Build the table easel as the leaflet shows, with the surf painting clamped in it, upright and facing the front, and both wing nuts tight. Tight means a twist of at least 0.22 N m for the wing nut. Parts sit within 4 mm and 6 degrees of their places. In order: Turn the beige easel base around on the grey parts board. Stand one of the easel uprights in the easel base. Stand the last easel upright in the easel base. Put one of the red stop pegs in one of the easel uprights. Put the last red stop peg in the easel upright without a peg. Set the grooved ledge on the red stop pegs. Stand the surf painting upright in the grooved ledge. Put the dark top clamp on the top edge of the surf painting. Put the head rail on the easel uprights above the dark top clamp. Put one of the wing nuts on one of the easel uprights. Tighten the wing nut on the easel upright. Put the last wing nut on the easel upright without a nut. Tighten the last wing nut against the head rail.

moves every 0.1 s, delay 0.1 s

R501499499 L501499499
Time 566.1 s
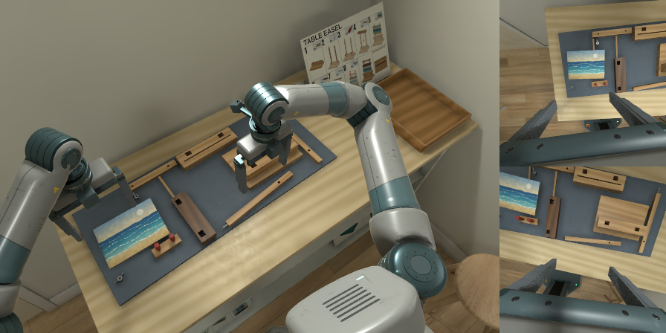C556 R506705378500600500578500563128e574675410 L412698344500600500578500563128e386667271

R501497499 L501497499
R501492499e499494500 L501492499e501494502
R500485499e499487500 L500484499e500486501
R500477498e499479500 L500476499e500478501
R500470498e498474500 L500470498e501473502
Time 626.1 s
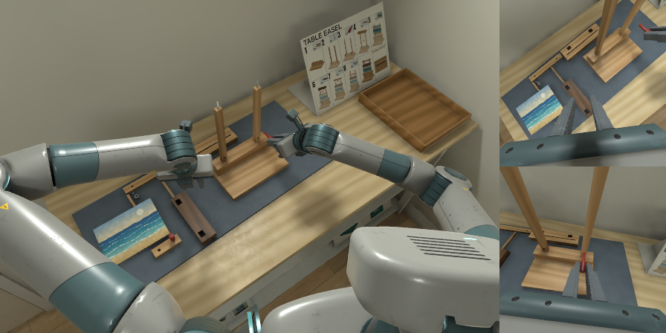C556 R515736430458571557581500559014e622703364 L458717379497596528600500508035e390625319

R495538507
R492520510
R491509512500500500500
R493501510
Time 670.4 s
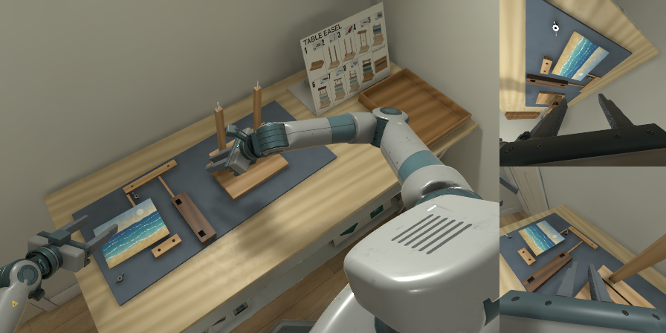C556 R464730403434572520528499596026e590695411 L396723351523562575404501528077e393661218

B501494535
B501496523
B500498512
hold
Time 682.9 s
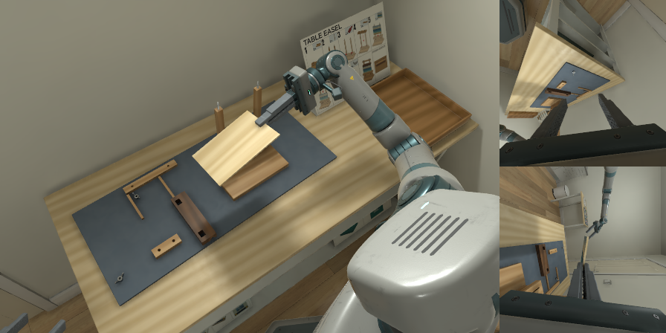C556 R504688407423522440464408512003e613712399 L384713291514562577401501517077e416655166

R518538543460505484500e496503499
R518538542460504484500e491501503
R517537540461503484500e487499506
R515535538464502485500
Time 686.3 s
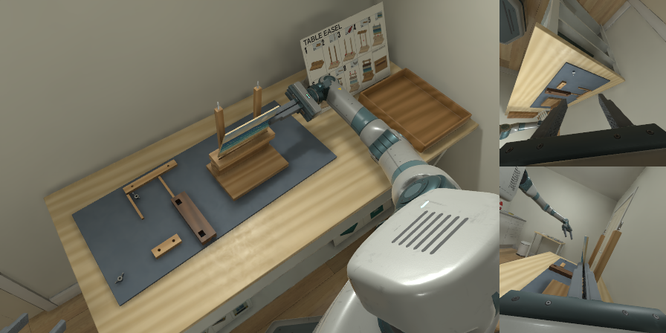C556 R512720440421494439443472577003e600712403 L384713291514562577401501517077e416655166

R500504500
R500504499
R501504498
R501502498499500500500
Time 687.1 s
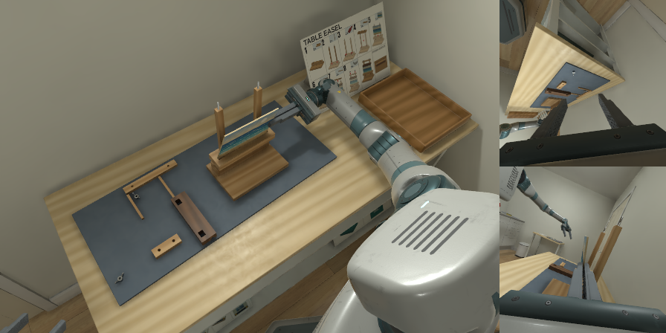C556 R512722440420493440444474578003e599713403 L384713291514562577401501517077e416655166

R497498504492500494500
R497498504492500494500
R497498505492500494500
R498498505492500495500
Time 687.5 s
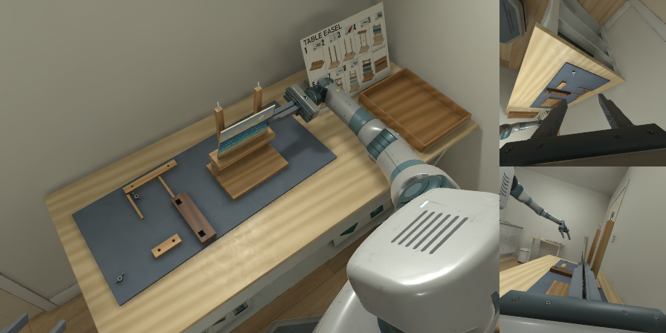C556 R511722441420493441442485580003e598712404 L384713291514562577401501517077e416655166

R499498505493500495500
R500499504495500496500
R502499504498500497500
R502500502500500497500
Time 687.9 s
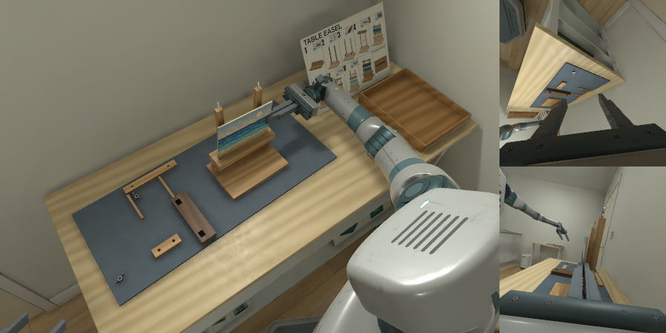C556 R510722443419494441442495581003e597711405 L384713291514562577401501517077e416655166

R501501500503500496500
R499502498503500496500
R499504498
R499504498
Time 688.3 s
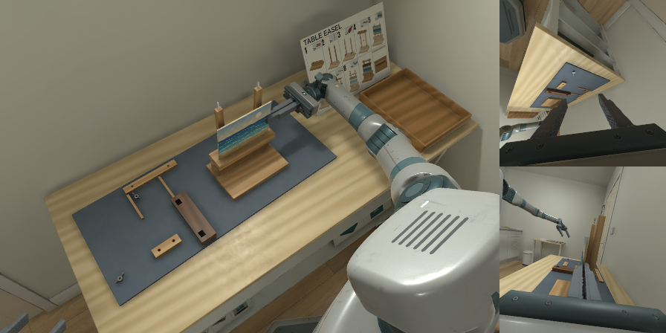C556 R510723444419499441441496581003e598709406 L384713291514562577401501517077e416655166

R499504499
R500503499
R500502499
hold
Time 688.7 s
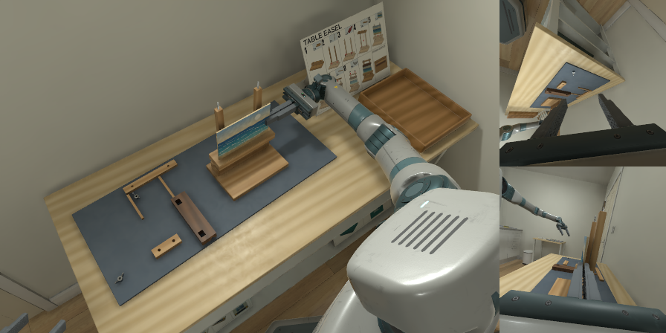C556 R510725444419499441441496581003e597709406 L384713291514562577401501517077e416655166

hold
hold
R500500499501500500517
hold
hold
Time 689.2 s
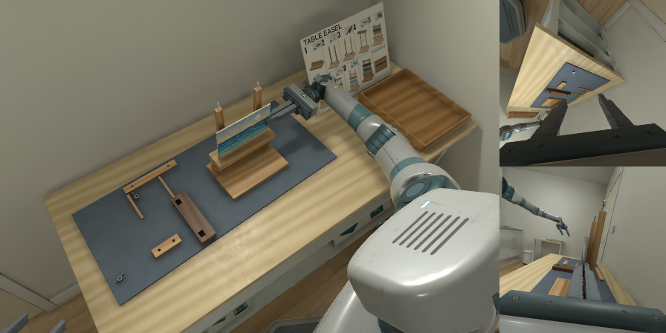C556 R509725444419499441441496581007e597709406 L384713291514562577401501517077e416655166

hold
hold
hold
R507499503
R515499508500500500540
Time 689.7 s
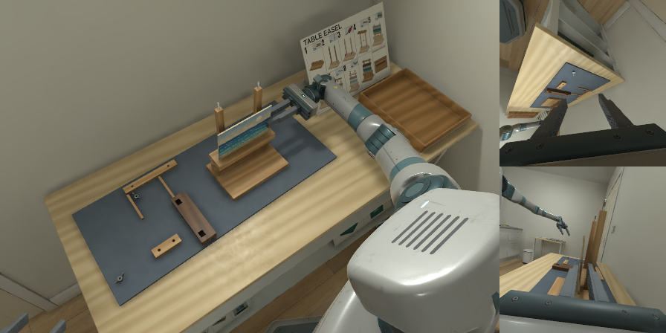C556 R509725443419500441441495581020e597709406 L384713291514562577401501517077e416655166

R528499512502500499540
R539499510505500499540
R546501495511500498523e546487497
R548503477517499497500e573479490
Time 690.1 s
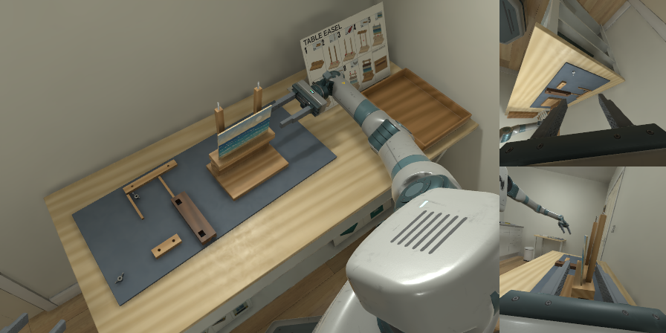C556 R519725447419503441441493581074e599706408 L384713291514562577401501517077e416655166

R541503460522497496500e586467486
R528502450526495495500e582450489
R505502443528493495500e563446494
R480503440529491494500e539452500
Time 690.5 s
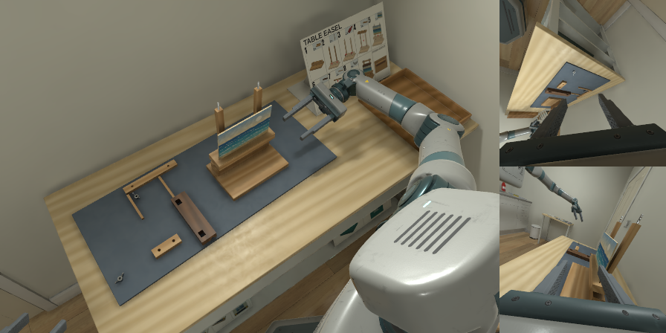C556 R532726434422523442438474574075e627696404 L385713291514562577401501517077e416655166

R460503439529490494500
R449502440529489494500
R446500441529489494500
R445499441529489494500
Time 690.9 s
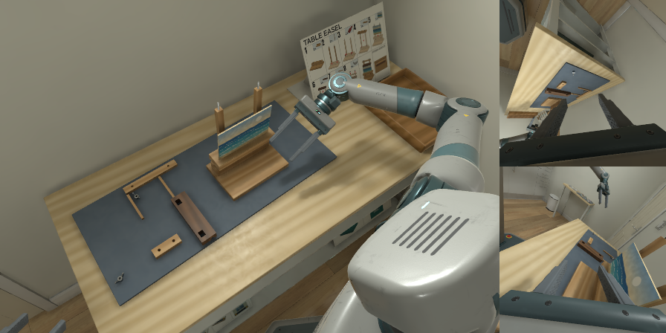C556 R518728413432549446427457553075e636682405 L384713291514562577401501517077e416655166

R445499442528488494500
R444498442527486493500e438532518
R444498443526484492500e420539518
R444497444525483491500
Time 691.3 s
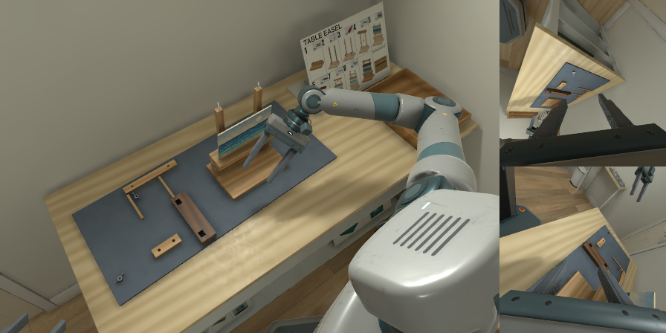C556 R500729392445571456416451524075e624686410 L385713291514562577401501517077e416655166

R445497445524482491500
R446497445524482490500
R447500450523481490500
R449506460522481489500
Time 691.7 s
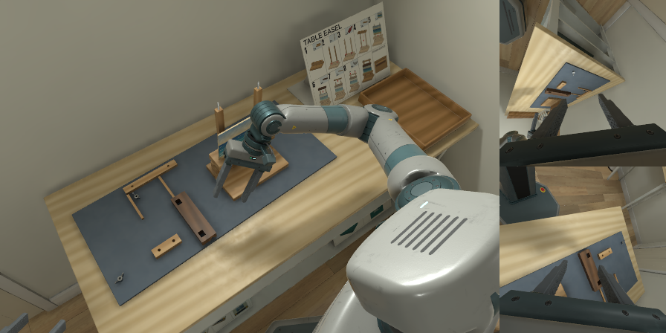C556 R480728373463588469409459491075e587697415 L384713291514562577401501517077e416655166

R452516479521480488500
R455528500519479487500
R459538520518479486500
R463545534516480486500
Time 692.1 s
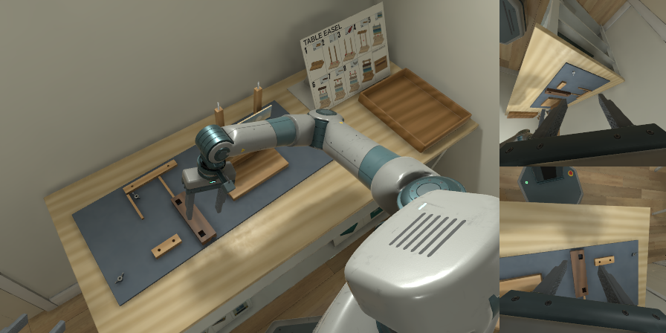C556 R462735366484598486411479460075e550697411 L384713291514562577401501517077e416655166

R470546536513483488500
R480543528509488492500
R490535516505493496500
R497526507
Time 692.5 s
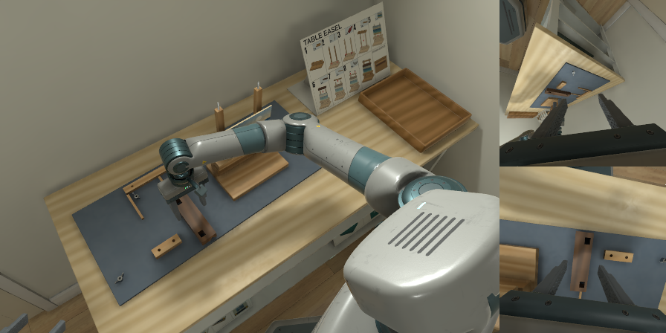C556 R451751377500600498419499442075e533694405 L384713291514562577401501517077e416655166

R501516503
hold
hold
R501500500
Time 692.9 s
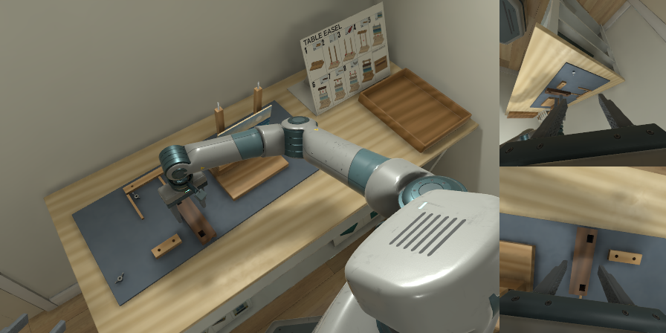C556 R451757378500600500420500440075e532696403 L384713291514562577401501517077e416655165

L501499500
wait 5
R502505500
R503511501
R503516501
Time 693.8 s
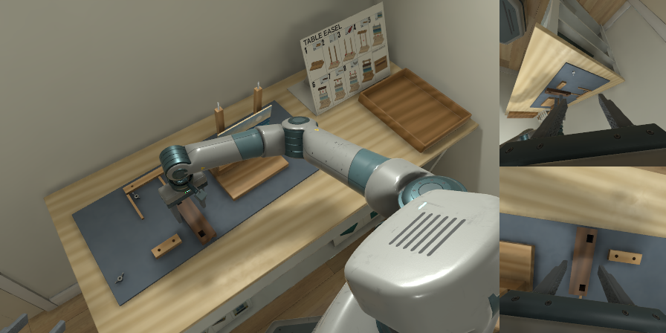C556 R451757378500600499420500441075e532696403 L384713291514562577401501517077e416655166

R503518501
R502518500
R501516500
R501511500
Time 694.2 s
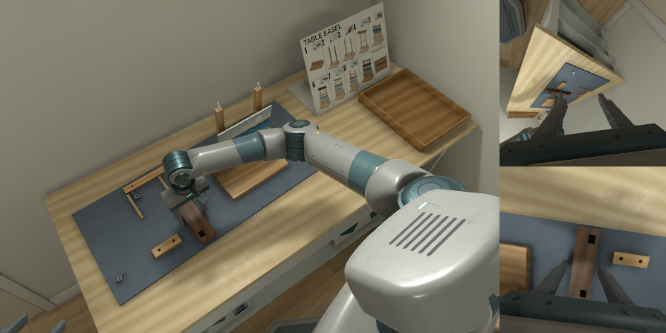C556 R451763378500600499420500441075e533699402 L384713291514562577401501517077e416655166

R501507500
hold
hold
hold
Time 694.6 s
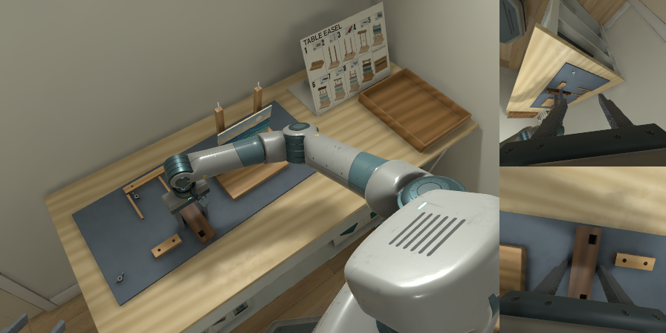C556 R451767378500600499420500441075e534700401 L384713291514562577401501517077e416655166

R501499500501500500460
R501499500501500500460
R501499500500500500460
R502499500500500501490
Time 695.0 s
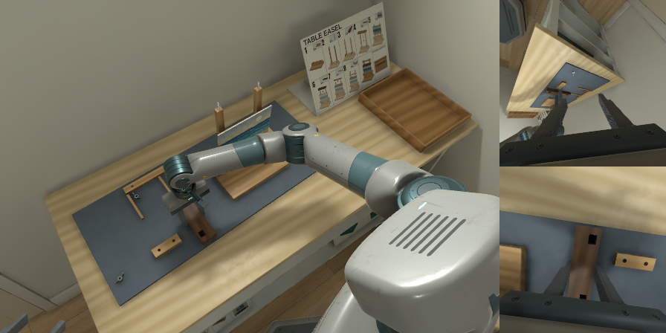C556 R451767378500600500420500441053e533700401 L384713291514562577401501517077e416655166

R502499500500500501490
R502499500500500500490
hold
R501499500
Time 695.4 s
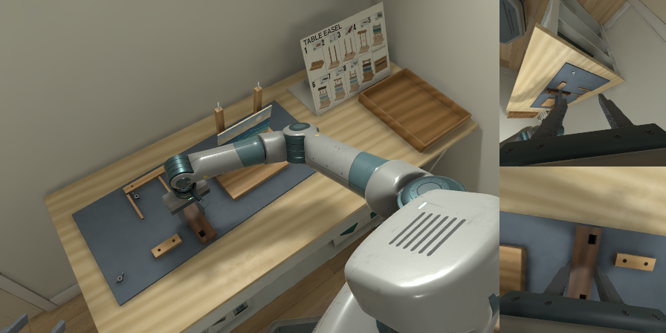C556 R451767378500600500420500441053e534700401 L384713291514562577401501517077e416655166

hold
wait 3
R501495500 L506499505500502503460
R501490500 L512499511501505507460
R501479500 L523500523501509513460
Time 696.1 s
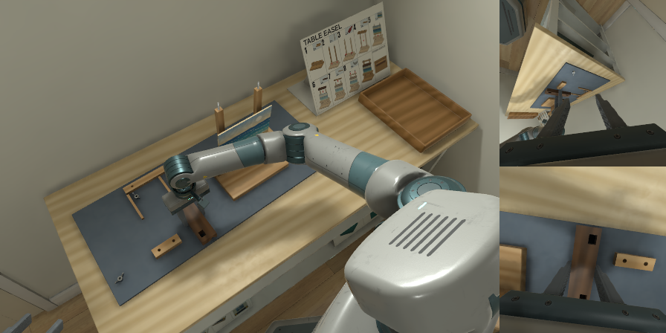C556 R451766378500600500420500441053e534700401 L385713292514562577402499518048e416655166

R501469500500501501500 L533500534501514520464
R502456500500505500500 L545501545502518527500e483500528
R502445500500509500500 L552501553502522531500e479501535
R501433500500515500500e489456516 L556500557503523533500
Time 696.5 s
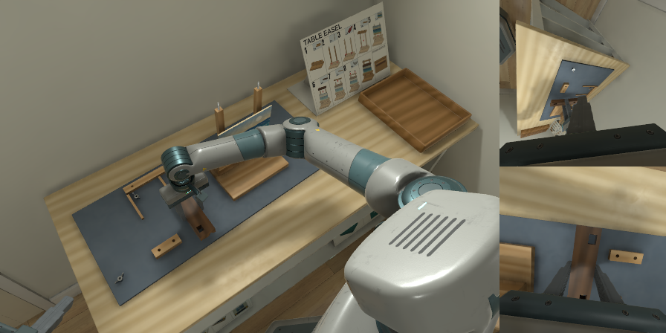C556 R452755378500600500418500443053e533696403 L396714304511564576410474535000e413656171

R501424500500520500500e488438521 L556501558502524534500
R501418500500523499500e488423522 L556500558502524535500
R502416500499524499500e490419518 L556501558502525535500
R503416500499524499500e492419513 L556500558501525534500
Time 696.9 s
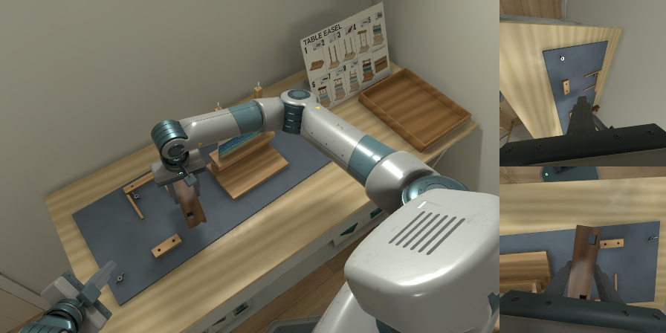C556 R451729378499600501407500464053e530678410 L416715325506566575442442557000e404657188

R503416500499524500500e495422508 L556501558500525534500
R502416500499525500500 L556500558500525534500
R502416501499525500500e499425499 L556501558500525534500
R505423506500525500500e505429498 L556501557499525533500
